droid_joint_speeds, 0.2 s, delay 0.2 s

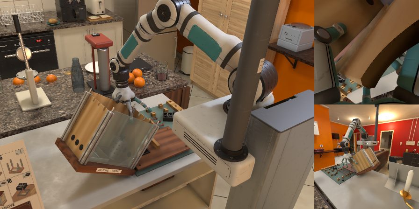R joints -16 60 82 4 50 18, 596 166 157, -20 0 -98, 97 -10 -20, 126, tips 0 -71 147, 113 -37 129, 42 57 147, -42 57 147, -113 -37 129. Torso joints 985. Base. Camera -428 679 935, 70 -47 -53, -54 -84 5

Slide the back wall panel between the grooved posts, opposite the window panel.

[-0.04, -0.04, 0.04, -0.06, -0.04, 0.11, 0.23, 0.000, 0.000, 0.000, 0.000, 0.000, 0.000, 0.000, 0.000, 0.000, 0.000, 0.000, 0.000, 0.000, 0.000, 0.000, 0.000, 0.000, 0.000, 0.00]
